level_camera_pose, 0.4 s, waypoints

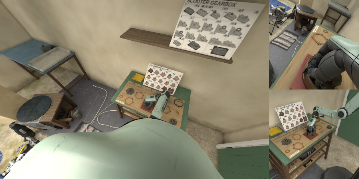R 146 913 436, -10 98 -20, -90 0 43, 3, tips 19 40 149, 22 72 150, 8 54 78, -13 51 69. Base. Camera 986, 0 81 59, 100 0 0
R536728359490598480410500543003t500500500i500500500m500500500r500500500 B500500500

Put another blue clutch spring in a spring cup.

R537722360491598480410500543005t500499500i500501500m500499504r500498504
